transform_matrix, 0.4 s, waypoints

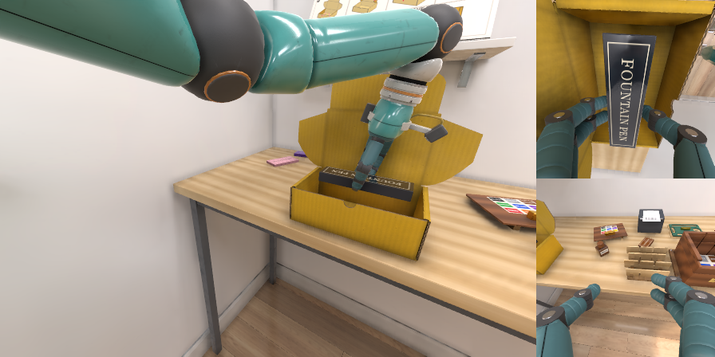R 445 -319 950, 81 13 -58, 15 -99 -1, 69, tips 0 -44 145, 12 43 147, -12 42 146. L 614 122 895, 4 24 -97, -100 -1 -5, 39, tips 0 28 145, 12 -29 146, -12 -29 147. Base. Head 34 22. Camera 185 52 1055, 77 52 -38, 56 -83 0
right matrix: 0.573 0.148 0.806 0.445 0.078 -0.989 0.127 -0.319 0.816 -0.010 -0.578 0.950; gripper: 0.069; thumb: 0.000 -0.044 0.145; index: 0.012 0.043 0.147; middle: -0.012 0.042 0.146
left matrix: 0.024 -0.999 0.041 0.614 -0.971 -0.014 0.237 0.122 -0.236 -0.046 -0.971 0.895; gripper: 0.039; thumb: 0.000 0.028 0.145; index: 0.012 -0.029 0.146; middle: -0.012 -0.029 0.147
base: 0.000 0.000 0.000
head: 0.592 0.387

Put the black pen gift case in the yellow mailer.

right matrix: 0.573 0.148 0.806 0.445 0.077 -0.989 0.127 -0.319 0.816 -0.010 -0.578 0.951; middle: -0.012 0.043 0.146
left matrix: 0.024 -0.999 0.043 0.614 -0.971 -0.013 0.237 0.121 -0.236 -0.047 -0.971 0.850; gripper: 0.025; thumb: 0.000 0.014 0.141; index: 0.012 -0.020 0.144; middle: -0.012 -0.016 0.143
